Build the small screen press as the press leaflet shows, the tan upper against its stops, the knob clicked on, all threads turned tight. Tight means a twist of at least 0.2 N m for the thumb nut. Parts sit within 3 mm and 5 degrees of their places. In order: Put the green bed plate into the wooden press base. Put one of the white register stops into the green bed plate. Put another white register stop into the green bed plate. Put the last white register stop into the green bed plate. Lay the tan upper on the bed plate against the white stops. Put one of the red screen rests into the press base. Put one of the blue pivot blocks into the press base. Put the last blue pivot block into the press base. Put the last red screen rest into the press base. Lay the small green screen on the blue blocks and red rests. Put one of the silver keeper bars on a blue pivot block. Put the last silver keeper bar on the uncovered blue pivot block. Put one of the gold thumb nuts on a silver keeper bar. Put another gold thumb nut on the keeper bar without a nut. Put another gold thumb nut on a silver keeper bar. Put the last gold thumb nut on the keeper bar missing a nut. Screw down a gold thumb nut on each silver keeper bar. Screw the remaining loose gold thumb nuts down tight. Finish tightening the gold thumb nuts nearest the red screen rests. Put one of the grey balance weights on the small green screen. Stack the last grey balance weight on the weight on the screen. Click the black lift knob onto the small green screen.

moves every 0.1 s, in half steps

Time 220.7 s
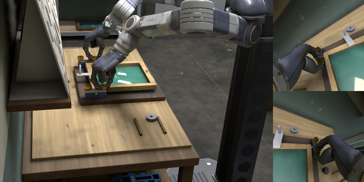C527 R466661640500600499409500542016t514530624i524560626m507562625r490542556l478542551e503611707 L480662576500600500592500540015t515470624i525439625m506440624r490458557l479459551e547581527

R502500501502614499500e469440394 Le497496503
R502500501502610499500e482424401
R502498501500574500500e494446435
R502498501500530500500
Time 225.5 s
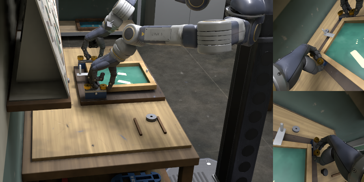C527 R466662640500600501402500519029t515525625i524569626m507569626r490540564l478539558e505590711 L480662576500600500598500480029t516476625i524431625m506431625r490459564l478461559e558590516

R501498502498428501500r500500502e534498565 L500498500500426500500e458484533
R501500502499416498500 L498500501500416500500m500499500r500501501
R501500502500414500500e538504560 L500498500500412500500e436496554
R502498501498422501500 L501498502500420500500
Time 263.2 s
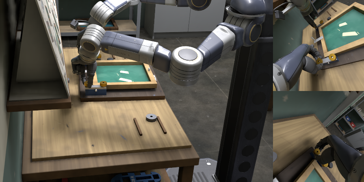C527 R456662645500600500449500586015t515531624i525562625m506560625r490543556l478542551e499608694 L466662580500600500536500407015t515470624i524440625m505438625r490458556l478458551e543619527

R500498500500504500500
hold
Rt507524491i497485495m500492496 Lt499478493i497511496m501512495
R500498500t502508498i499495499m500497499 Lt500493498i499504499m500504498
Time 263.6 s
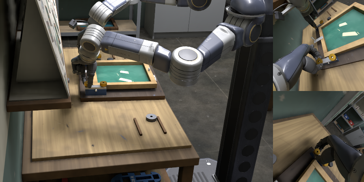C527 R456662645500600500451500587016t515531624i525562626m506561625r490543556l478542551e499607693 L466662580500600500536500407016t515470624i524440625m506438625r490458556l478458551e544619527

R500498500500498500500t500499500i500501500m500501500 L498496499500496500500t500501500i500499500m500499500
R500498500500490500500t500498500i500502500m500502500e499486504 L499498498500490500500t500502500i501498500m499498500
R500498500500478500500t500497500i500503500m500503500e502478514 L499498498501480502500t500502500i500497500m499497500
R500498500500450500500t500496500i500504500m500504500 L499498498498454501500t500503500i500496500m499496500
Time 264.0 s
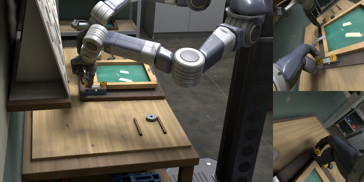C527 R456662645500600500440499580022t514527624i525566626m506564625r490543556l478542551e499605695 L465662580500600500548500412022t515473624i525436626m505435625r490458556l478458551e545619525

R502500501500420500500t501495500i499504500m500506500r500498504l500499504e518482568 L502498499498428501500t500504500i499493500m500495500r500500503l501502502e532480468
R503500503500408500500t501497500m500506500l500499503 L502498501501418502500t500502500i499494500m501497500r500501504l500501503
R503496503500408500500m500503500r500498507l501498506 L503498503502420501500r500502507l501502506
R502498501500410500500t500501500r500500504l500500503 L502498501502422499500i500499500m501500500r500500504l500501504e501474496
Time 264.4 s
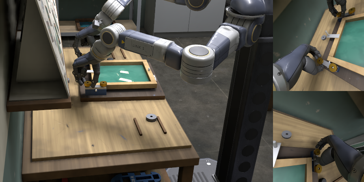C527 R456662645500600501403499524030t515524624i524569626m506570625r490541562l478540556e504602711 L466662580500600500589500454030t515476624i524430626m505431625r490459562l478460556e550613520

R500500500500410500500m500499500r500500504l500500503 L501498502500420500500i500501500r500500504
R500500500498408499500l500500502 L501498502500418500500l500500502
R502500501498412499500r500500502 L501498502501422502500i500501500
R501498504498418501500e529512542 L500498500501428502500r500500502
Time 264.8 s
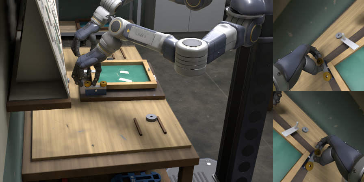C527 R456662645500600501409501458029t515525624i524569626m506569625r490541565l478540558e512604726 L465661580499600500599501511029t515476624i524431626m506431625r490459564l478461558e546609523

R501498502498424501500r500499501l501500501 L502500499500432500500r500501501l501500501
R500498500498426501500r500499501 L502500499500432500500r500501501e458494543
R502500499500426500500 L502498499500434500500l500500501
R501500502500426500500 L502498499500434500500
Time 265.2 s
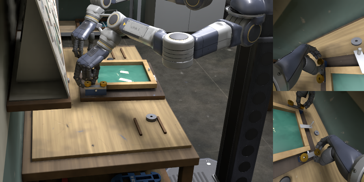C527 R456662645500600501446501416029t515525624i524569626m506569625r490540566l479540559e516609730 L465661580499600500581501558029t515476624i524431626m506431625r490460566l479461559e538608531

R502498499500420500500l500499500e483556470 L502500501502430499500e457502560
R502498499500410500500e472562448 L502500501502422499500
R504500499500408500500 L502500499499414498500
R504500499500442500500 L504500499499406498500
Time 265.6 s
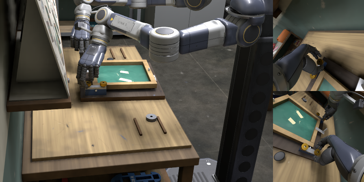C527 R456662645500600500506500400029t515525624i524569626m506569625r490540566l478539559e510620720 L465661580500600500532500595029t515476624i524431626m506431625r490460566l478461559e528609546

R502498499500480500500 L504500501500408500500e466508585
L504498501500442500500
hold
hold
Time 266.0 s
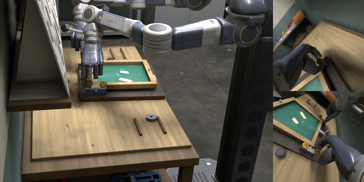C527 R456662645500600500509500400029t515525624i524569626m506569625r490540566l478539559e509620718 L465661580500600500497500600029t515476624i524431626m506431625r490460566l478461559e524611557

L503500497
hold
hold
R504498499t500505500i500493499m500495500 Lt500496500i500506500m500505500
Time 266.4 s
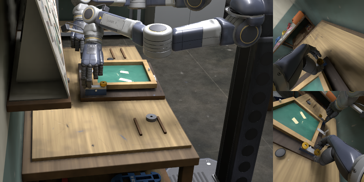C527 R456662645500600500509500400029t515525624i524569626m506569625r490540566l478539559e509620718 L465661580500600500498500600029t515475624i524431626m506432625r490460566l478461559e524611557

R503498497
R503498497500502500500t500505500i500494500m500495500 L504500501500502500500t500496500i500506500m500505500
R502498499500506500500t500499500i500495500m500495500 L502500499500506500500t500496500i500506500m500505500
R502498499500514500500i500495500m500495500 L502500499500514500500t500502500i500501500m500505500
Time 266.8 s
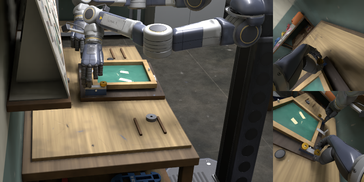C527 R456662645500600500506500400020t515527625i524562626m506563626r490540566l478539559e509620719 L465662580500600500501500600019t515472624i524437626m506438626r490460566l478461559e524611556

R502500499501526502500t500507498i499497499m500498499 L502498499500526500500t500496499i499504499m500502499
R502500501501546502500t502520494i498494497m500493496r500500498l501501498 L502500499500546500500t501483495i498509497m500506496r500500498l501500498
R502498501500562500500t504530489i498489495m499488494r500500497e523490537 L502498501501562502500t502477493i498512496m500509496r500500497
R502498499498568501500t504531487i498486494m499486493r500500497l501501497 L502498501500568500500m500508496l501500497
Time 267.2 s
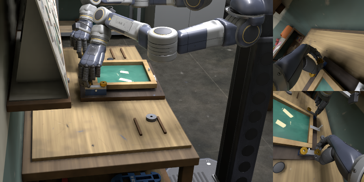C527 R456662645500600501469501405016t515531624i524561625m506563625r490540564l479540557e514620725 L466662580500600500538501592016t516470624i524438626m506439625r490460564l479461557e527610548

R501498498498564501500t504530488m499485493r500500497 L502498499500564500500t501479493i498513496m500510496r500500497e525490449
R501496498498540501500i497486495r500500497l500500498 L502498499500540500500r500500497l500500498
R501496498500514500500r500500497l500500498 Lt501478492i498513495r500500497l500500498
Rr500500497l500500498 Lr500500497l500499498
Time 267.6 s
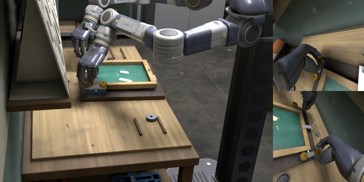C527 R456662645500600500446500416015t514531624i525560625m506562625r490540560l479540555e516617729 L466662580500600499560501580016t515470624i524438626m506439625r491460560l479460555e531609541

Lt502477492i498513495m500511495l500499498
R502498499500506500500r500501497l500501498 L502498499502506501500t502475491i497514495m500512495r500499497l500499498
R502498499500534500500 L502498499502534499500t503474490l500499498
R502498499500564500500e500518494 L500498500500564500500t503471488i497516494m499513493l500499498e531496449
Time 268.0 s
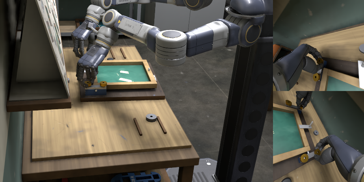C527 R456662645500600500433500426015t514531624i525560625m506562625r490541557l478541552e516616729 L466662580500600500573500569016t515470624i524438625m506439625r491459557l478459552e533609538

R501498498500582500500r500501499l500501498e494564471 L500498500500580500500m499514493r499499499
R501498498500596500500e487596441 L502498499500592500500
R500498500501596502500e477572429 L501498498500600500500m500513494r499498499
R500498500501560502500t506529488i496486495r500502499 L502498499501594502500e551500452
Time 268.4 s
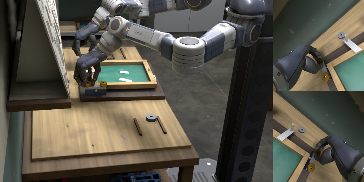C527 R456662644499600500402499483015t514531624i525560625m506562625r490542556l478542551e514631720 L466662580500600499600500505015t516469624i525439625m505440625r490458556l478458551e544609524

R502498499502522499500 L502498499502584501500
R502498501502504499500 L500498500500580500500
L500498500500578500500
L500498500500576500500
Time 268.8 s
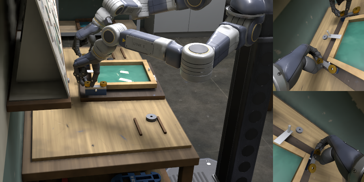C527 R456662645499600500401499487016t516531624i523561625m505562625r490543556l478542551e513632718 L465662580500600499585500448015t516469624i525439625m505440625r490457556l478458551e550612520

L500498500502580499500e484530517
L501498502500586500500
Rt504529488i498484494 L502498501500584500500
L502498501502556499500
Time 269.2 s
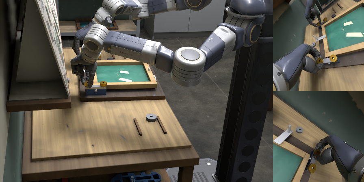C527 R456662645499600500401500487016t516531624i524561625m505562625r490543556l478542551e513632718 L465662580499600500541500409015t517469624i525439625m505440625r490457556l478458551e545618525

hold
hold
hold
R502498499500546500500
